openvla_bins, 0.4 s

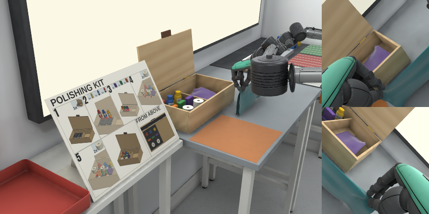R 429 -148 1551, -9 89 45, -92 -25 30, 0, tips 14 36 125, 23 50 126, 5 51 126, -10 43 56, -22 42 51. L 313 -80 1404, -6 87 48, 66 40 -63, 0, tips 15 -39 125, 24 -48 125, 3 -45 124, -11 -43 56, -22 -42 51. Base. Camera 1439, 0 -91 -42

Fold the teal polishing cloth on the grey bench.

140 135 122 135 123 142 0 128 128 128 128 128 128 128 128 128 128 128 128 128 128 128 141 135 122 140 124 137 0 128 128 128 128 128 128 128 128 128 128 128 128 128 128 128 128 128 128
